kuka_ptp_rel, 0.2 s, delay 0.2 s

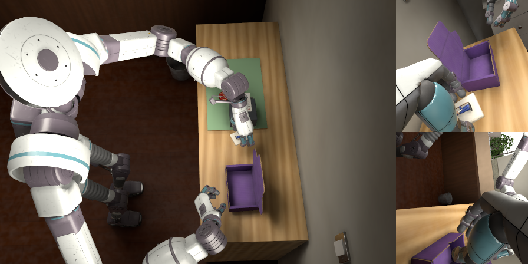R joints 32 49 -12 114 98 -79 -111, 578 -232 942, 52 39 -76, -60 80 0, 31, tips 22 33 153, 30 84 155, 6 84 154. L joints 66 36 -50 103 68 -70 -16, 685 50 931, 0 0 -100, -42 91 0, 53, tips 22 -19 153, 30 -92 155, 6 -93 154. Torso joints 503. Base. Camera 537 -596 2393, -2 42 -91, 100 -2 -3

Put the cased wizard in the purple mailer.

R: GRIP(30.3)
L: PTP_REL {A1 1.20, A2 -4.48, A3 -1.84, A4 -2.67, A5 -0.65, A6 -0.60, A7 -1.31}
L: GRIP(38.8)
